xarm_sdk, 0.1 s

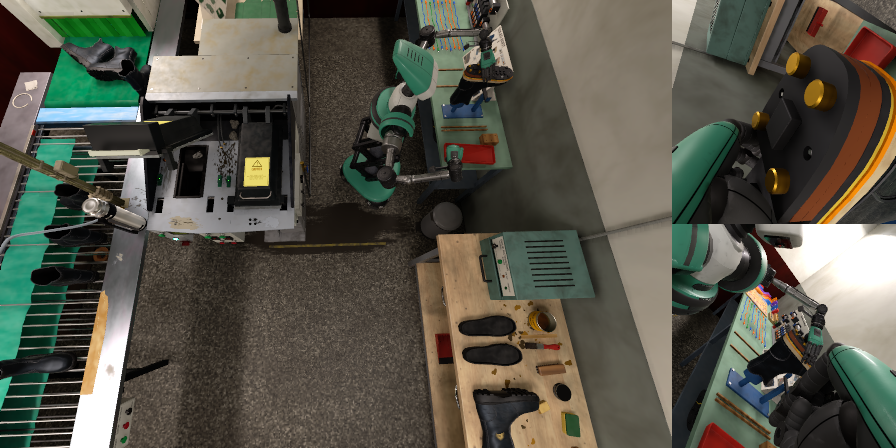R 336 -306 1230, 14 47 -87, -26 87 42, 0, tips 21 44 80, 17 48 124, 6 44 74, -10 40 66, -22 39 60. L 473 399 1125, 44 10 -89, -30 95 -4, 81, tips 17 -1 125, 22 -97 125, 5 -98 126, -11 -100 121, -27 -92 108. Base. Camera -19 -1181 2448, -7 26 -96, 95 30 1
right.set_servo_cartesian([336.4, -306.1, 1230.2, 154.3, 14.1, -169.9])
right.set_gripper_position(0)
right.move_thumb(21.0, 43.8, 80.3)
right.move_index(17.2, 47.5, 124.4)
right.move_middle(6.3, 43.8, 74.5)
right.move_ring(-9.9, 39.9, 66.2)
right.move_little(-21.8, 38.8, 60.0)
left.set_servo_cartesian([473.1, 399.4, 1125.0, -177.6, 26.7, -161.6])
left.set_gripper_position(717)
left.move_thumb(17.2, -1.5, 124.8)
left.move_index(21.7, -96.6, 125.2)
left.move_middle(5.1, -98.2, 125.6)
left.move_ring(-11.1, -100.0, 121.4)
left.move_little(-27.2, -92.2, 108.1)
base.move(0.0, 0.0, 0.0)

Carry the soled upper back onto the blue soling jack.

right.set_servo_cartesian([334.9, -307.7, 1230.3, 154.2, 14.2, -169.9])
right.move_thumb(21.8, 43.9, 80.3)
right.move_index(17.1, 47.2, 124.7)
right.move_middle(6.3, 43.8, 74.4)
right.move_little(-22.3, 38.9, 60.1)
left.set_servo_cartesian([471.1, 397.6, 1116.7, -177.5, 26.9, -161.6])
left.set_gripper_position(582)
left.move_thumb(16.8, -56.6, 113.7)
left.move_index(20.6, -67.0, 125.9)
left.move_middle(4.7, -79.8, 124.4)
left.move_ring(-11.1, -93.3, 122.3)
left.move_little(-28.1, -94.2, 107.1)
base.move(0.0, 0.1, 0.0)
